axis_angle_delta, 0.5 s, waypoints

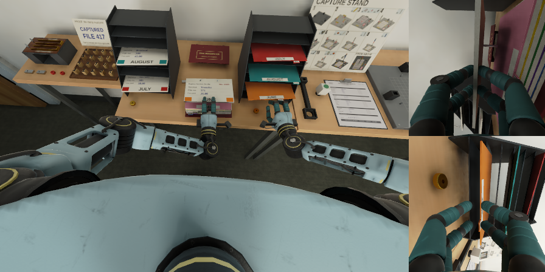R 504 -280 79, 96 9 -28, 28 2 96, 13, tips 19 -15 131, 19 14 131, -19 14 131, -19 -15 131. L 498 7 98, 100 4 5, 5 -2 -100, 0, tips 18 7 130, 19 -8 131, -19 -10 131, -19 6 130. Base. Head 4 67. Camera 111 2 615, 39 3 -92, 6 -100 0

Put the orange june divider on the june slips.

right position: 2.6 0.2 0.1; rotation: 0.12 -0.65 0.75 0.7; gripper: 1.3; thumb: 0.0 -0.1 0.0; index: 0.0 0.0 0.0; middle: 0.0 0.0 0.0; ring: 0.0 0.0 0.0
left position: 0.1 0.0 -0.5; rotation: -0.10 1.00 0.00 5.9; thumb: 0.0 -1.2 -0.5; index: 0.0 2.9 -1.9; middle: 0.0 2.9 -1.9; ring: 0.0 -2.1 -1.1
base: 0.0 0.0 0.0
